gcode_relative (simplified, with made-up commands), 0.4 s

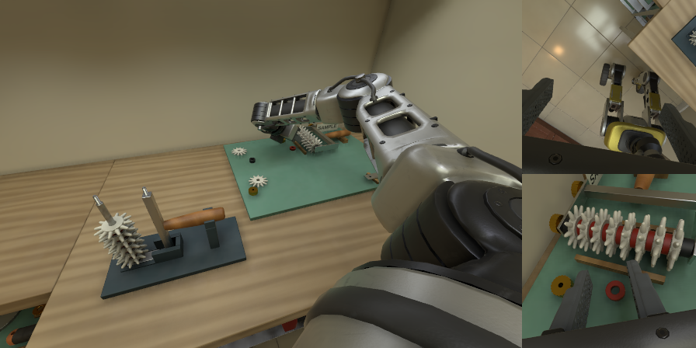R 500 -642 924, 1 -79 -62, -100 -1 0, 37. L 365 233 1301, 0 0 -100, 0 -100 0, 110. Base. Head -46 37. Camera 101 -62 1271, 56 -57 -60, -72 -70 0

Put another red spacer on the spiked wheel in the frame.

T1 G91 G1 X0.6 Y0.4 Z-28.0
